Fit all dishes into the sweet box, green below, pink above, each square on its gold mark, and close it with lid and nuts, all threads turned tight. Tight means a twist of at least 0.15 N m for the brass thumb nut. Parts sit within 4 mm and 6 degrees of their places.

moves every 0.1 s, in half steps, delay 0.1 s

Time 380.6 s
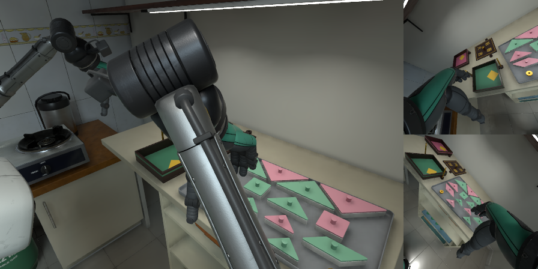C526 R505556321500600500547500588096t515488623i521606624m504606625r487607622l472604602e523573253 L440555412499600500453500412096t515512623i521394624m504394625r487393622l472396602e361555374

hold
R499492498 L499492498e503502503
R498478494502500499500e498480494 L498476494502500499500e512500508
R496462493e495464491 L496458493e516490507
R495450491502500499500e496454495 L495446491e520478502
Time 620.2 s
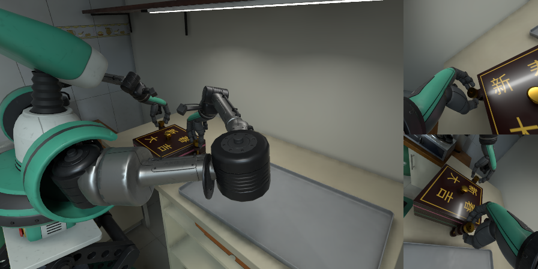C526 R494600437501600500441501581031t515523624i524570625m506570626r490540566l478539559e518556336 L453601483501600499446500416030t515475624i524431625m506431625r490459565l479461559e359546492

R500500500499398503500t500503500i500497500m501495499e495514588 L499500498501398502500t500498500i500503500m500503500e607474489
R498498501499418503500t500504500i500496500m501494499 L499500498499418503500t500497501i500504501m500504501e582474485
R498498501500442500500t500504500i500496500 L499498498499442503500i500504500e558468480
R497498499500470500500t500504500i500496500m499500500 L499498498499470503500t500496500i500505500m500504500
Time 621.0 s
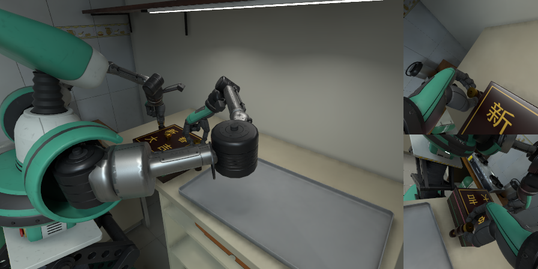C526 R494600437499600500401499511023t515527624i524565626m506566625r490540566l478539559e518560356 L454601483500600500527500404022t515472625i524436626m506434626r490460566l478461560e383538489

R501500497500506500500t502517495i499493498r500500497 L499500498500508500500
R499498498500526500500t502517495i499493498r500500497l501500497 L497498499500526500500t502480494i498510497m500511496r500500497l501500497
R499498498500552500500t503518494i499491497m500491497r500500497 L497498499500550500500r500500497l501500498
R497498499500580500500t503521493i498489497m500489496r500500497l500501498e507490429 L498498501500578500500t501479493i499511497m500511496l500500498e429512509
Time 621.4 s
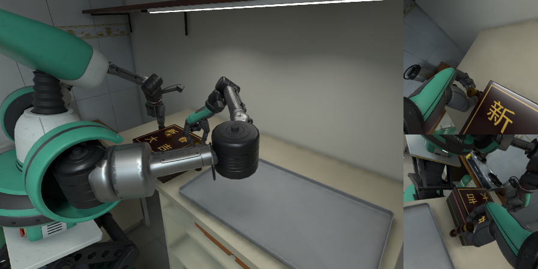C526 R494600437500600500402500518020t514530624i524564625m506564625r490540562l479539556e518560354 L454601482500600500519500402019t516470624i524437625m506435625r490460562l479461557e381538489

R497498499500598500500t503523492i498488497m500488496r500500497l500500498 L498498501500598500500t500477491i498512496m499513495r500500497l500500498
R496498498500606500500t504525491i498487496m500488495l500500498 L497498502502606499500t501474490i498513496m499514495l500500498e392532505
R497500499500606500500r500501497l500501498 L497498502502606499500r500499497l500499498
R497498499500602500500 L497498502502602499500l500499498
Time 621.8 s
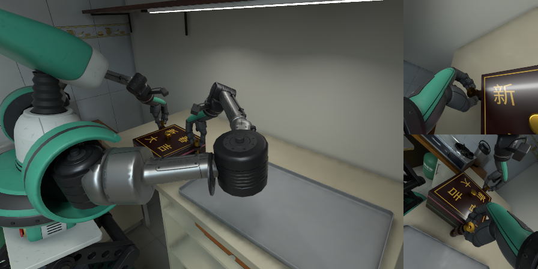C526 R494600437500600500433500574019t514530624i524563625m506564625r490540559l479539553e519558338 L453601483499600500456500410018t516470624i523437625m506436625r490460559l479461554e363543491

R495498499500598500500l500501499e492464466 L497498502499598498500t499474490m500513494l500499498
R495498499500596500500 L498498504499594498500r499499499
R496498500500594500500r500501499l500501499 L498498504499594498500
R496500500499594498500 L499498503499594498500e486514496
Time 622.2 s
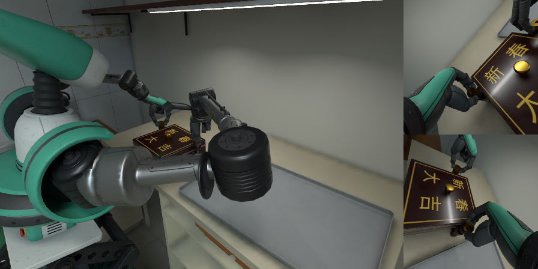C526 R494600437499600499498500600018t514530624i524563625m506564625r490541557l478541552e517551331 L453601483499600500408499462018t517470624i524437625m506436626r490459557l478459552e347551491

R496498500499594498500 L500498504499592498500r500499499l500499499
R496498500499596498500m500487495r499502499 L500498504499594498500
R497498502499602498500e486460589 L500498504500602500500
R497498502499608498500 L500498504500606500500
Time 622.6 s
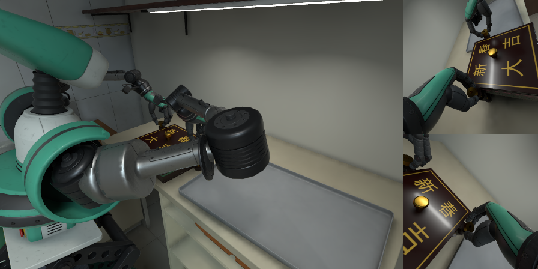C526 R494600437499600500561501579018t514531624i524564625m506564625r490542556l478542551e516546340 L453601483499600501404499528018t517470624i524437625m507436626r490458556l478458551e347554491

R497498502497610499500e470464608 L502498503497608499500e582498518
R497498502497600499500 L501498502497600499500t498475490r500499500
R498498501496580498500 L501498502498580501500
R497498499499556498500t503515496i498492498m500492497e475482549 L503498501500554500500t498484495i499508497m499508496
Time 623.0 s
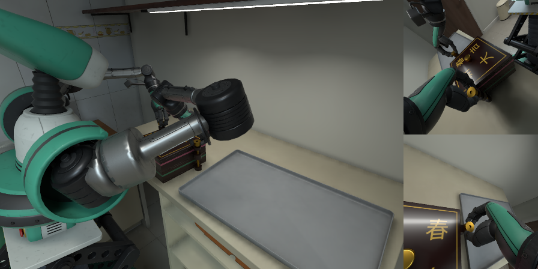C526 R494600437499600501600501508018t514530624i524564625m506564625r490543556l478542551e511539363 L453601483501600500456500590018t517470624i524437626m507436626r490457556l478458551e365555495

Rt500503500i500499500m500499500 L503498501500526500500t500498500i500501500m500502500r500501500
Rt500499500i500501500m500501500 L500496500501506502500t500501500i500499500m500499500
R498500501498496501500t500499500i500501500m500501500 L500498500499496503500t500502500i499499500
R498500501498488501500t500498499i500501499m500501499 L500498500498488501500t500502500i499499500m500499500
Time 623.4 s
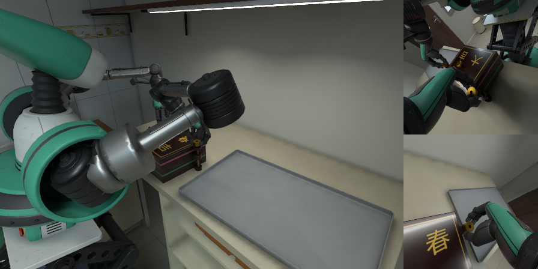C526 R494600437500600501600500491022t514529624i525566626m506566626r490543556l478542551e509537366 L453601483500600500472500596022t517471624i524435626m506434626r490458556l478458551e368555495

R498500501500472500500t500498500i500502500m500502500 L500498500500474500500t500502500i500498500m500498500
R498498501500452500500t500496500i500504500m500504500 L500498500500452500500t499504500i500495500m500495500r500501502l500501502
R499498498500424500500t500497500i500503500m500503500 L498500501500422500500i500495499m500497499r500501504l500501503e435496491
R498498497500402500500i500501500r500499501l500500501 L498500501500402500500t499502500l501502506
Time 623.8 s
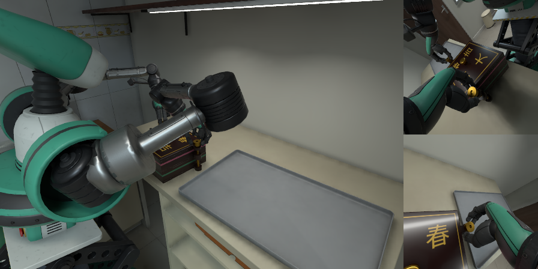C526 R494600438499600500599501511027t514527624i525568625m506569626r490543556l478542551e511538362 L454601483500600500454500589027t517474624i524432626m506431626r490458556l478459551e364555494

R498498497500392500500t500499500i499500500r500498504l500498504e526524397 L497496499500394500500t499501500i500499500r500501506l500501504
R500500496503394501500r500499503l500499503 L498498497499394498500i500501500l500500502
R501500497503400501500m500499500r500499506l501498505 L501498497499398498500r500501504l500500502e451492482
R502498499503404501500t501499500l500500503 L501498497499404498500t499500500r500500502
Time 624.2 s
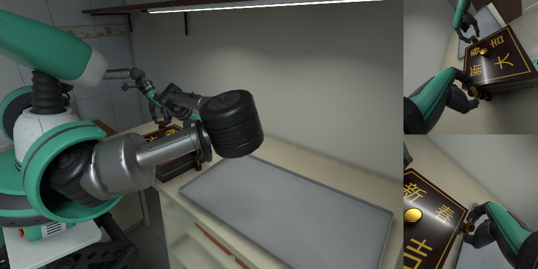C526 R493600437500600499567501574031t514524624i524570625m506571625r490541559l478540554e515543342 L453601483499600500406499535032t516476624i524429625m506430625r490460563l478460556e349554492

R502498499501406502500r500500504l500500503 L499500498500406500500r500500502
R502500499501406502500r500500502l501500502 L499500498500406500500l501500501e513474499
R502500499501406502500r500500502 L499500498500406500500l501500501
R504500500502406503500 L499500498501406502500
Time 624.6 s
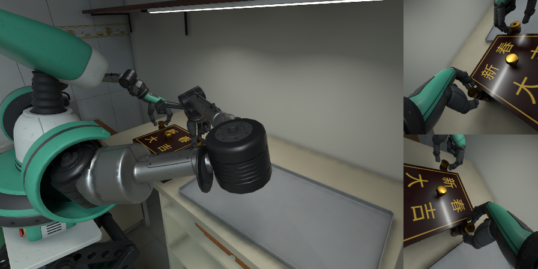C526 R493600437501600499496501600031t515524624i524570625m506570625r490541564l478540558e517551331 L453601483500600499409500459031t515476624i524430625m506430625r490460566l479460558e348549490

R504500500502404503500l500500501e510544529 L502502499501402502500l500500501
R503500501501398502500r500499501 L502500499501398502500e597450504
R502502499499392503500 L502500499501394502500
R503500501499392503500 L500500500501390502500e613460492
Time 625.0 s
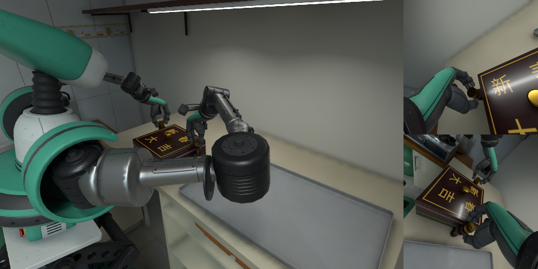C526 R494600437501600500439500579031t515523624i524570625m506570625r490541565l478540559e519558337 L453601482501600499449500414031t515476624i524430625m506430625r490460566l479460559e360543491

R500500500501402502500t500504500i500495500m500495500 L499502498500400504500t500495500i500504500m500505500
R500498500500422500500 L499500498500422504500
R500498500498448501500i500495500m500495500e491498549 L499498498499448503500t500495500i500504500m500505500
R498498501497474499500t500503501i500495500m500499500 L499498498501474502500t500495500i500504500m500505500
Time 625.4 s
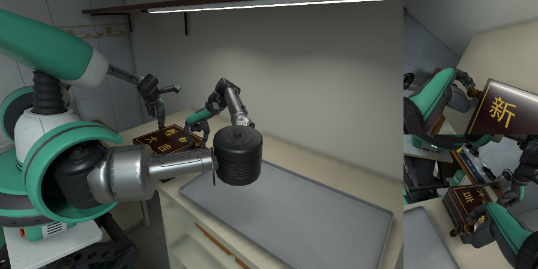C526 R494600437500600501402499522025t515526624i524566625m506566626r490540566l478540559e518561352 L454601482501600500515500401025t515473624i524433625m506434625r490460566l479460559e379537489

R499500498t500503501i500499500 Lt500501500i500504500m500501500
R501500497t500502499i500497499m500497499 Li500502500
Rt501512496i499493498m500493497r500500498l501500499 Lt501490497i499504499m500506497r500500499
Rt502520493i498489496m500488495r500500497l501500497 L499500498t502479494i498508497m499511496r500500497l500500498
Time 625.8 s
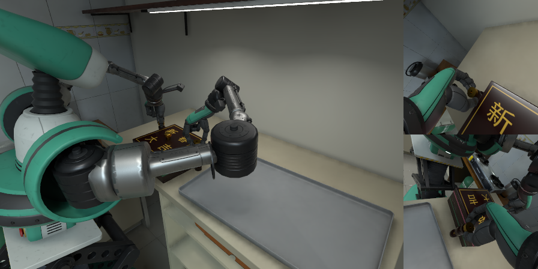C526 R494600437500600500401500510022t515528624i524564626m506565626r490540566l478540559e518560356 L453601482500600501527500404023t515473625i524435626m507434626r490460566l479460559e383537488

R499500498500502500500t503525491i498486495m499486494r500500497 L499500498498502501500t502478493i498510497m499512496l501500497
R499498498500520500500r500500497l501500498 L499500498498520501500t502481494i499508497m499510496r500500497
R499498498500544500500i498488496r500500497l501500498 L497498499500542500500t501481494i499509497m500511496r500500497l501499498e463496503
R499498498500572500500l500500498 L497498499502572499500t501479493i499510497r500500497l500500498
